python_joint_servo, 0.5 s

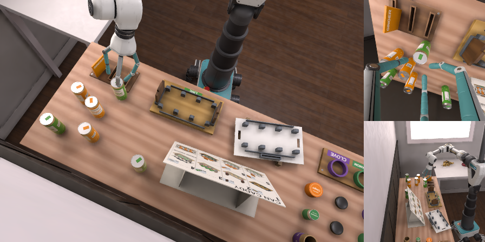R joints 57 88 -58 118 -109 78 147, 452 -434 167, 31 -15 -94, 44 90 0, 51, tips 0 -55 200, 18 10 199, -18 11 199. Torso joints 426. Base. Camera 871 -183 991, -35 1 -94, -18 98 7
arm.servo_j([0.999, 1.535, -1.013, 2.052, -1.894, 1.363, 2.566])
arm.gripper.move(0.051)
arm.move_thumb(0.000, -0.055, 0.200)
arm.move_index(0.018, 0.010, 0.199)
arm.move_middle(-0.018, 0.011, 0.199)
torso.move(0.426)
base.move(0.000, 0.000, 0.000)

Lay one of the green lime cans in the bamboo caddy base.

arm.servo_j([0.959, 1.526, -1.043, 2.043, -1.936, 1.307, 2.584])
arm.gripper.move(0.053)
arm.move_thumb(0.000, -0.059, 0.200)
arm.move_index(0.017, 0.010, 0.199)
arm.move_middle(-0.017, 0.010, 0.199)
